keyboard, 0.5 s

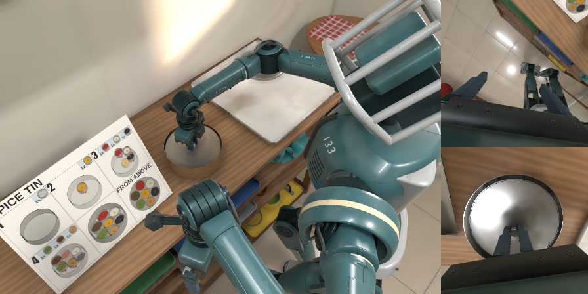R -89 932 738, 3 100 9, 41 -10 91, 17. L -24 674 257, 0 100 0, 36 0 93, 110. Base. Camera 1006, 0 79 61, 100 0 0

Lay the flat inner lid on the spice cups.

R> d1 f14 w2 k4 j1 x7
